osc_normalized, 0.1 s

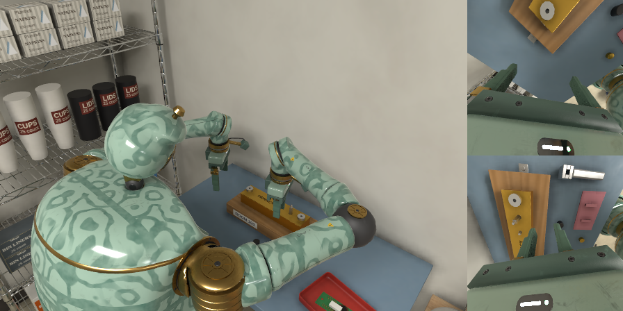R 483 -97 993, 0 0 -100, -96 -29 0, 35. L 483 152 996, 2 0 -100, -88 -48 -2, 106. Base. Camera -195 -528 1714, 62 56 -55, 67 -74 -1

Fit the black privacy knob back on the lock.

[-0.081, 0.060, -0.085, -0.001, -0.002, 0.082, 0.37, -0.084, 0.099, 0.022, -0.002, -0.002, 0.096, -1.00, 0.000, 0.000, 0.000]
